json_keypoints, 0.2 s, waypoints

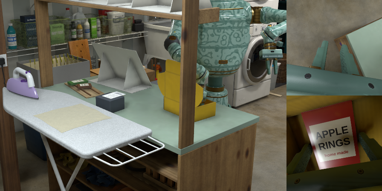R 575 -290 839, 10 -19 -98, -86 -52 1, 95. L 577 137 1044, 45 -2 -89, -3 -100 1, 26. Base. Camera 2628 -789 1614, -94 11 -31, 11 99 0
{"right": {"points": [563.0, -266.6, 956.2, 624.6, -259.8, 838.5, 525.9, -319.2, 839.7]}, "left": {"points": [523.0, 139.1, 1151.4, 576.3, 114.0, 1044.3, 577.7, 159.7, 1044.1]}, "base": [0.0, 0.0, 0.000]}

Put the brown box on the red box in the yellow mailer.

{"right": {"points": [559.5, -260.6, 1037.9, 621.4, -254.1, 920.3, 522.5, -313.2, 921.4]}, "left": {"points": [523.5, 138.6, 1152.0, 576.3, 113.3, 1044.7, 577.7, 159.1, 1044.4]}, "base": [-0.3, -0.2, 0.000]}
